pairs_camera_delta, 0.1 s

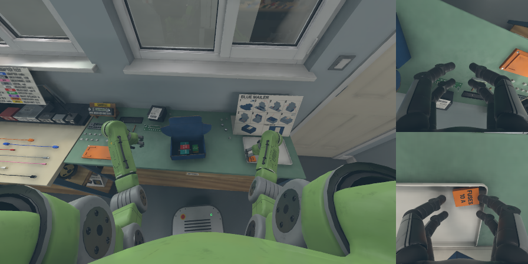R 373 160 888, 0 50 87, -100 -2 1, 59, tips 18 -38 147, 18 38 147, -18 37 146, -18 -37 147. L -376 74 809, -6 33 94, -97 20 -13, 26, tips 18 21 147, 18 -21 147, -18 -21 147, -18 21 146. Base. Camera 854, 0 -56 -83

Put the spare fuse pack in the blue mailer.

R: position x=+8 y=+0 z=+1 rotation rx=+0.0 ry=+0.1 rz=-0.1 grip=+1 thumb thumb_x=+0 thumb_y=+1 thumb_z=+0 index index_x=+0 index_y=+0 index_z=+0 middle middle_x=+0 middle_y=+0 middle_z=+0 ring ring_x=+0 ring_y=+0 ring_z=+0 | L: position x=+0 y=+0 z=+0 grip=+1 index index_x=+0 index_y=+0 index_z=+0 middle middle_x=+0 middle_y=+0 middle_z=+0 ring ring_x=+0 ring_y=+0 ring_z=+0 | base forward=+0 left=+0 turn_left=+0.0
